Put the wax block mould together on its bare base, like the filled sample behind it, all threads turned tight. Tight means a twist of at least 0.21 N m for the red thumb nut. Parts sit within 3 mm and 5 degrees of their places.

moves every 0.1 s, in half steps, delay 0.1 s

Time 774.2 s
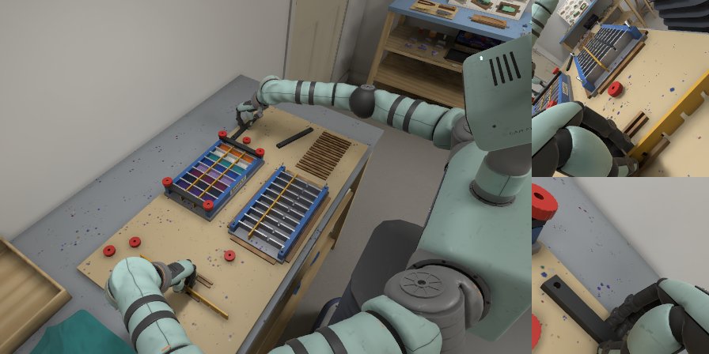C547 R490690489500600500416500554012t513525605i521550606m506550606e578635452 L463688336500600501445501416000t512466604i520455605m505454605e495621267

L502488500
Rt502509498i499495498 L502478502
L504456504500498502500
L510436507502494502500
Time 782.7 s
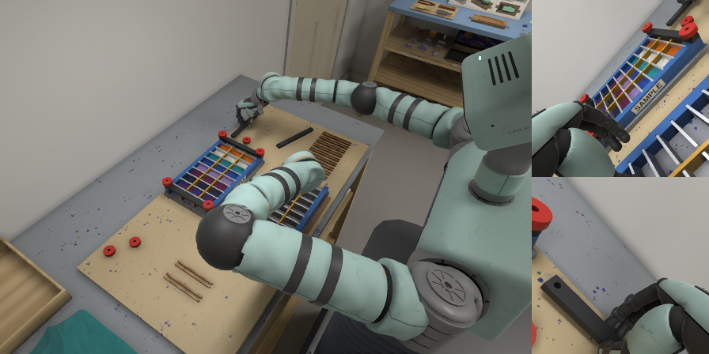C547 R490682488500600500415500553012t512526605i521550606m505550606e581630455 L497672385497600500585503448036t513485605i520436605m506436605e491604307

R533434456500472500500e549472538 L400508465500500500500
R540456449500466500500e550486536 L402508467500502500500
R540476447498464500500 L400508467
R540490447498464498500 L400510467
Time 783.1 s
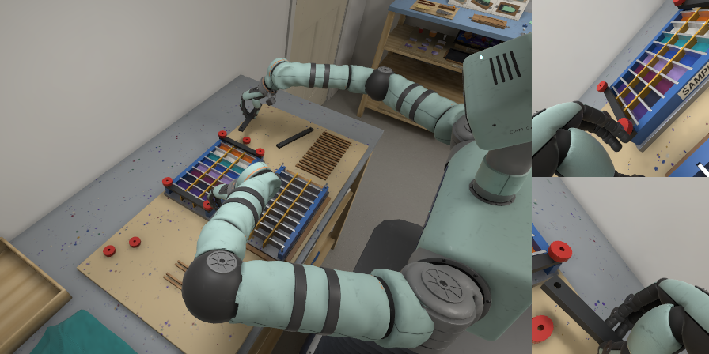C547 R498672478500600500405500531012t512526605i521550606m505550606e594626464 L474675378498600500585502447036t513485605i520436605m506436605e489608294

R540496447498464498500t502509498i499495499 L400508467500500500500
R540498445498462500500 L400508465
R540498445498462500500 L402506465500502500500
R540498445498464500500 L402508465
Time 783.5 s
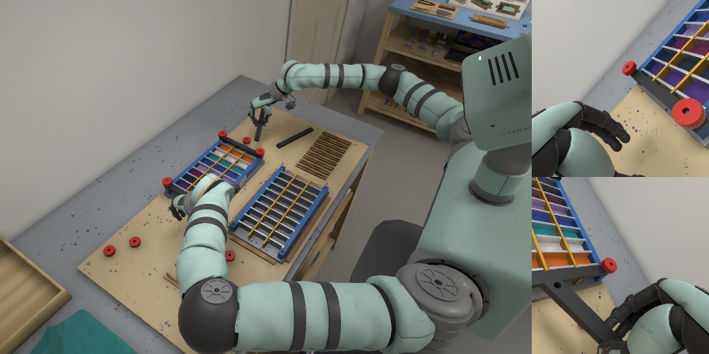C547 R505672468500600500400500507012t513526605i521550606m505550606e603627467 L454677372499600500585501447036t513485605i520436605m506436605e489611289

R540498447498464500500 L402508467
R540498447498464500500 L402508469502500500500
R538498447500464500500 L402508469500502500500
R538500447500464498500 L402508469500502500500
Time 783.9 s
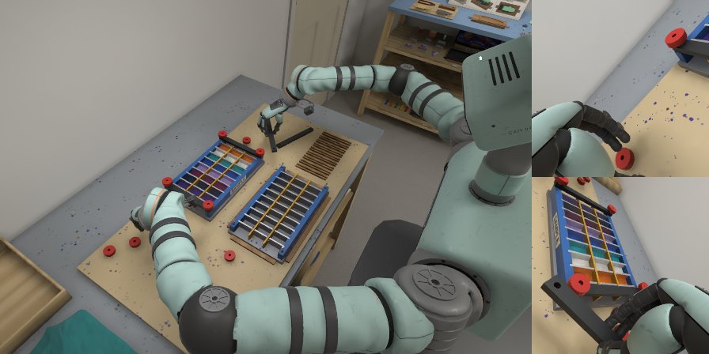C547 R513672456500600500402500480012t513526605i521550606m505550606e610627469 L431679365500600500584500446036t513485605i520436605m506436605e489616291

R540498445498462498500 L406508469
R540498445498462500500 L427516477
R540498447498464500500 L455524487500500500500
R540498447498464500500 L480516495
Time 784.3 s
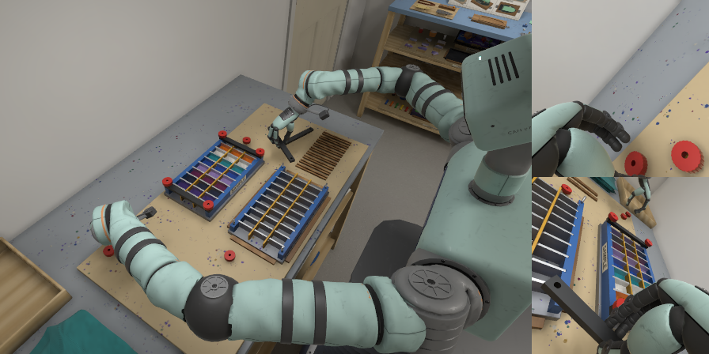C547 R521672444500600501411500454012t513526605i521550606m505550606e614628470 L412683359500600500584500446036t513485605i520436605m506436605e489626302

R540498447498464500500
R540498447498464500500
R538498445500464500500 L506496500
R538498445500464500500
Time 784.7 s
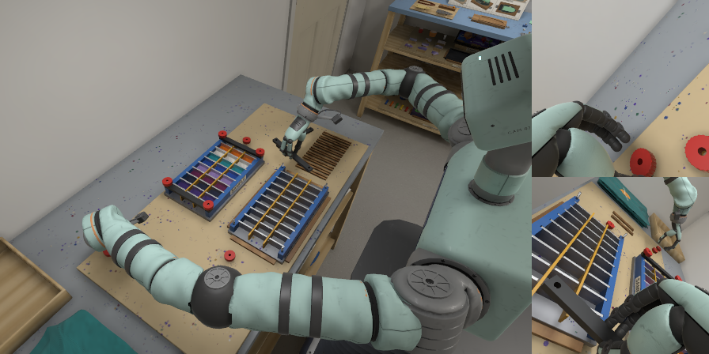C547 R531672431500600501429500429012t513526605i521550606m505550606e615630470 L411685359500600500584500446036t513485605i520436605m506436605e489627304

R538500449498464498500
R529508460498472498500
R520518471500480500500
R513512485
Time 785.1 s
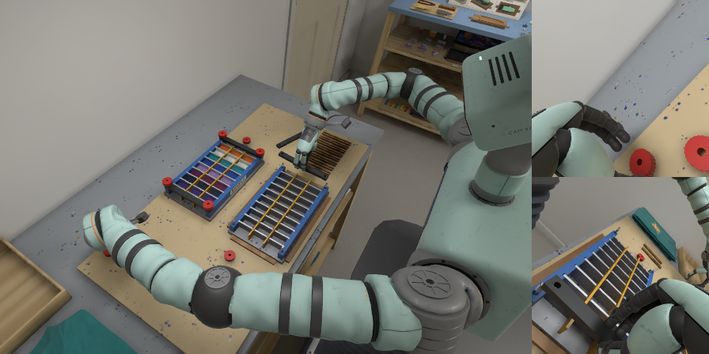C547 R536674423500600500445500417012t513526605i521550606m505550606e615632470 L411685359500600500584500446036t513485605i520436605m506436605e489627304

hold
R502498498498500500500
hold
hold
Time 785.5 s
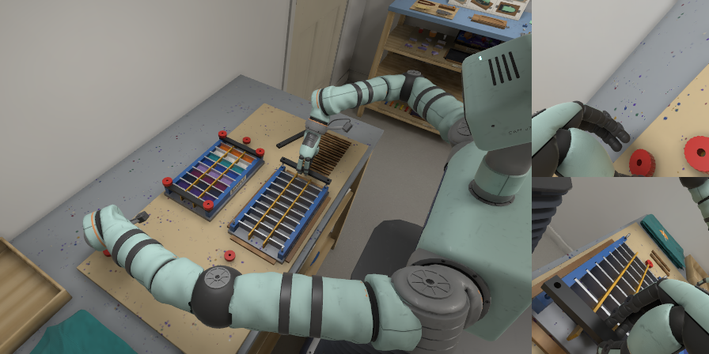C547 R537676422500600500447500415012t513526605i521550606m505550606e615633470 L411685359500600500584500446036t513485605i520436605m506436605e489627304

hold
hold
R500496500 L506496498
L508496499
hold
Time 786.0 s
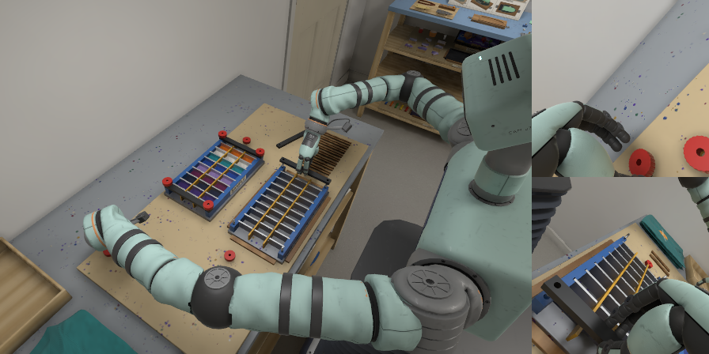C547 R537675422500600500447500415012t513526605i521550606m505550606e615633470 L411685359500600500584500446036t513485605i520436605m506436605e489627303

hold
hold
R502498498496500500500i498494498
R500500496494502502500
R500500496496502502500e500500500
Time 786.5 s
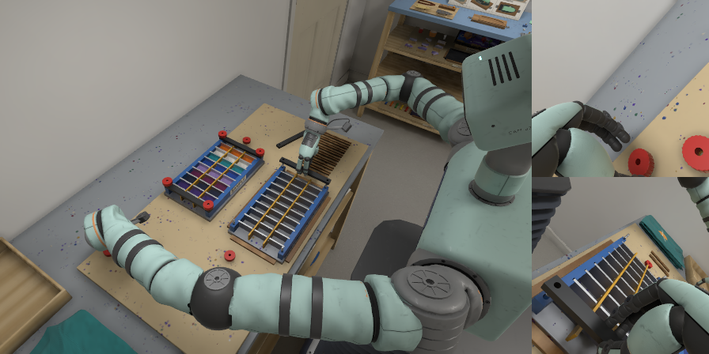C547 R537676421500600498447498415012t513526605i520550606m505550606e615633470 L411685359500600500584500446036t513485605i520436605m506436605e489627303

hold
R502498498
R502502498
R502504500
